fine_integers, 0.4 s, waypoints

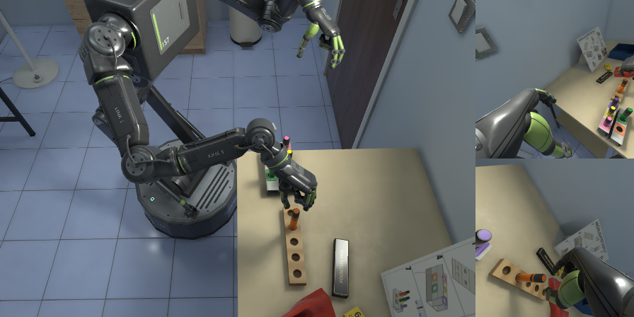R 623 -280 150, 14 -40 -91, 94 33 0, 19, tips 15 23 124, 15 71 125, 6 44 74, -10 40 66, -21 39 60. L 507 127 276, -1 -43 -90, -100 2 0, 88, tips 15 5 124, 24 -98 125, 6 -98 125, -9 -40 66, -21 -39 60. Base. Camera 710 -725 967, -29 51 -81, 89 46 -3
62327,-28036,14994,15974,22519,-3543,1891,1482,2333,12397,1538,7088,12536,604,4359,7398,-963,4036,6619,-2096,3902,5972,50739,12666,27602,19575,-19891,4410,8790,1491,450,12411,2389,-9843,12514,644,-9836,12547,-945,-3984,6625,-2112,-3862,5985,0,0,0

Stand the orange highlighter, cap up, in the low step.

62340,-28075,12953,15954,22478,-3530,1865,1487,2521,12348,1533,6828,12483,603,4367,7397,-996,4043,6562,-2071,3895,5976,50741,12631,27604,19576,-19896,4409,8891,1473,449,12408,2435,-9787,12512,640,-9853,12547,-950,-3976,6627,-2093,-3863,5990,7,0,0
